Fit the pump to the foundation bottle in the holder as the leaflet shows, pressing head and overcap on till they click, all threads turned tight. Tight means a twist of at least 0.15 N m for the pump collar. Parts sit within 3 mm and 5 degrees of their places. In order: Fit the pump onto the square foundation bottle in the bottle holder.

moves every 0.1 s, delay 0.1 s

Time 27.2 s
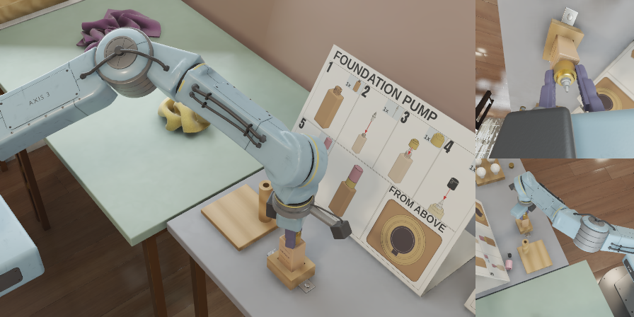C543 R520726437501600500538500593027e452658480

R497503501500514501500
R498503501500514501500e501509507
R498503500500509501500
hold
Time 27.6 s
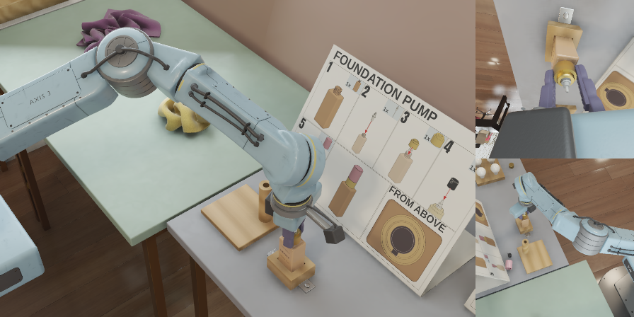C543 R519726437501600499552500586027e452660482

hold
R499503500501502501510
hold
hold
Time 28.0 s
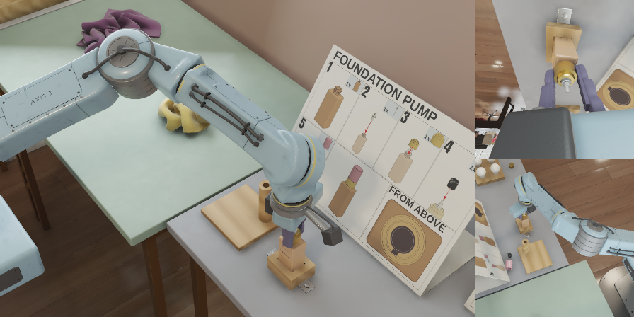C543 R519726437501600500556500583028e452660482

hold
R499496499
R499489498
R499480498
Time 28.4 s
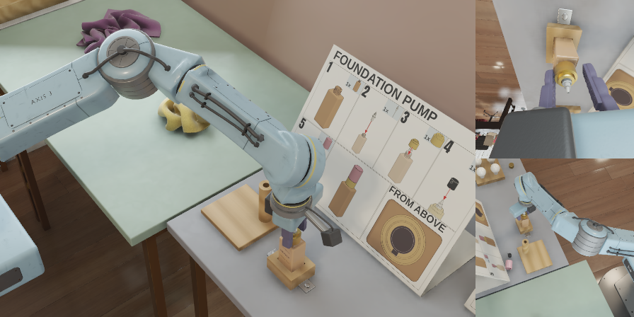C543 R519726437500600500557500582037e452660482

R499474498
R500475508500500500489
R502484524
R504497539
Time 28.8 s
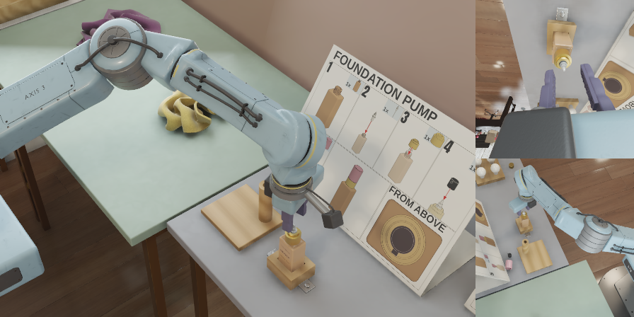C543 R518715439500600500557500582030e450655481

R506508545
R506515547
R506518547
R505519546
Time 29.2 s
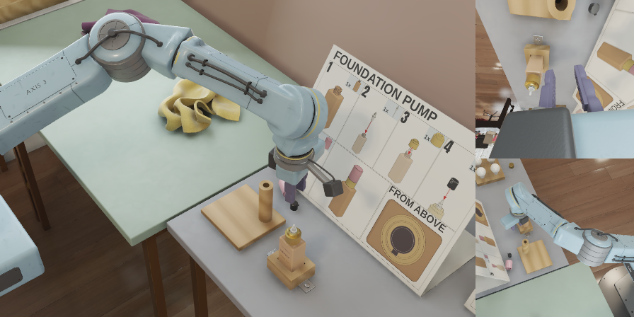C543 R521719459500600500557500582026e447658491

R505522544
R505527536
R503535522
R501534510
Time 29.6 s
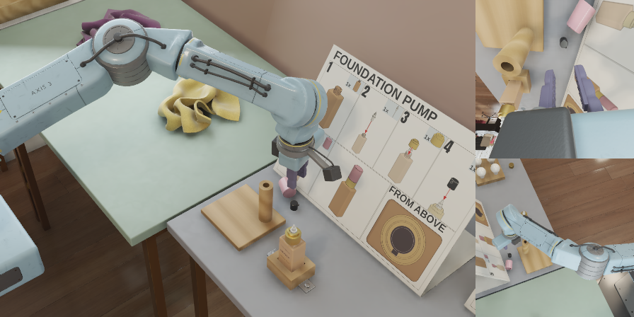C543 R523730476500600500557500582026e446666499

R500525503
R500515501500500500500
R500507500
hold
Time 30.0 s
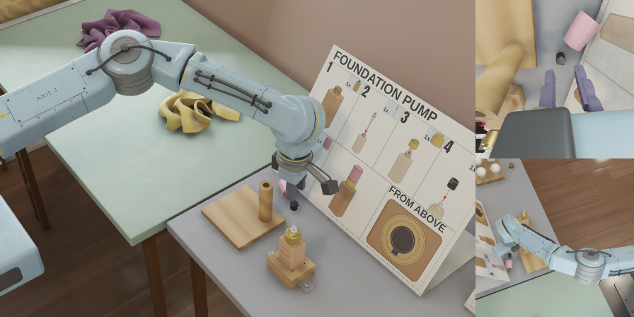C543 R523740478500600500557500582026e446673501

hold
hold
R500506500
R500512501501500500500
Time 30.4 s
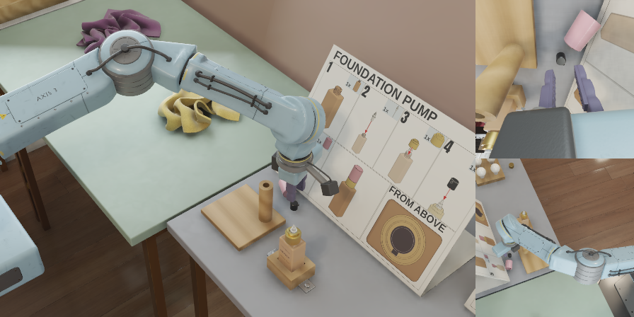C543 R523740478500600500557500582026e446673501

R500517501
R500517500
R500514500
R501509501
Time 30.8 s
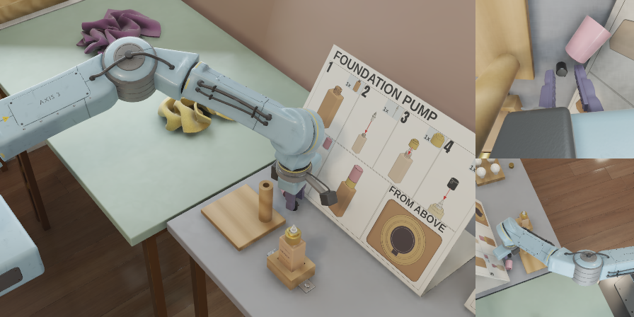C543 R523748478500600501557500582026e447677502

R501505501
hold
hold
R500500500500500500473
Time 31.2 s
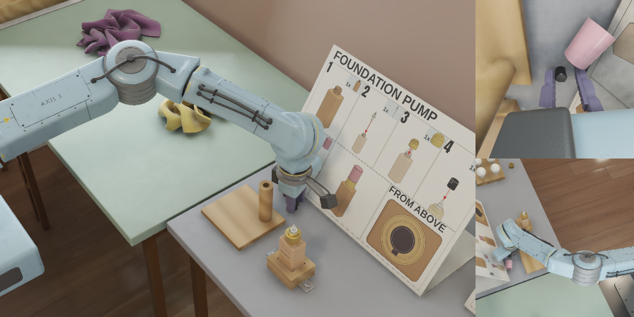C543 R523749478500600500557500582026e448679501

hold
hold
hold
hold
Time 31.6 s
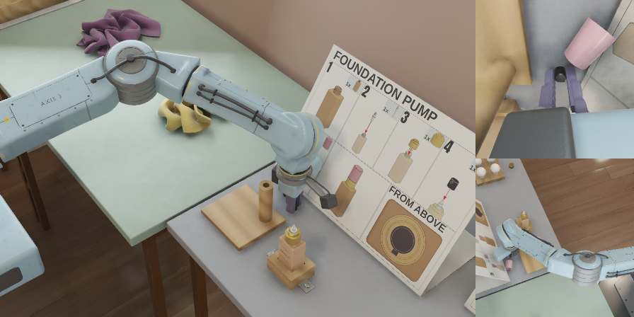C543 R523749478500600500557500582015e448679501

hold
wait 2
R500491500
R500483500500497500500
R499481500500485500500
